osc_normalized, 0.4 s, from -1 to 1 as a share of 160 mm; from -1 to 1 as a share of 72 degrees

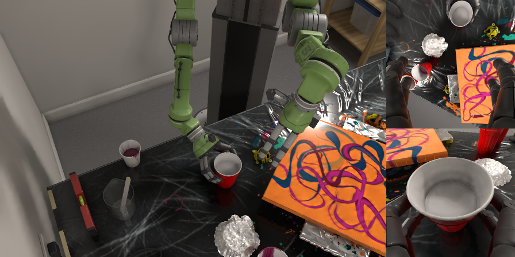R 534 106 67, 39 80 -45, 90 -44 0, 79, tips 18 -48 147, 18 47 147, -18 44 146, -18 -45 147. L 587 245 376, 7 -14 -99, -95 29 -11, 126, tips 18 74 147, 18 -74 147, -18 -74 147, -18 74 147. Camera 1188 201 1152, -58 -19 -79, -32 95 1

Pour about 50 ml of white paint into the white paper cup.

[0.000, 0.000, 0.000, 0.000, 0.000, 0.000, -0.16, 0.000, 0.032, 0.000, 0.000, 0.011, 0.000, 0.000, -0.007, 0.000, 0.000, 0.007, 0.000, 0.000, 0.000, 0.000, 0.000, 0.000, 0.000, -1.00, 0.000, 0.000, 0.000, 0.000, 0.000, 0.000, 0.000, 0.000, 0.000, 0.000, 0.000, 0.000]
